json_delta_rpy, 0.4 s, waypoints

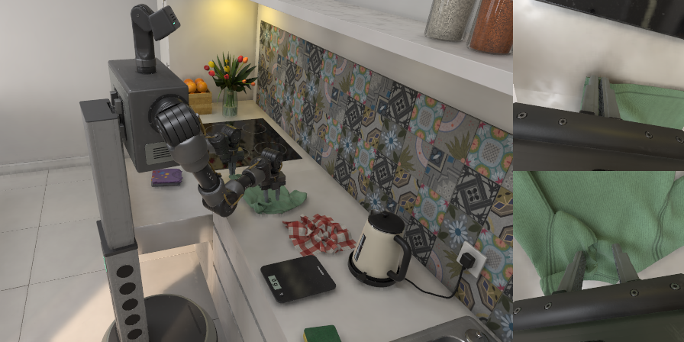R 529 -70 392, 10 1 -99, 99 -13 10, 40. L 471 222 382, 5 0 -100, 99 -13 5, 4. Base. Camera -219 -1240 1323, 43 75 -50, 88 -46 6

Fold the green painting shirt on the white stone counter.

{"right": {"position": {"x": 0.5, "y": -6.1, "z": 21.7}, "rotation": {"roll": 0.0, "pitch": -7.8, "yaw": -0.6}}, "left": {"position": {"x": 0.1, "y": 0.0, "z": 0.0}, "grip": 0.05}}
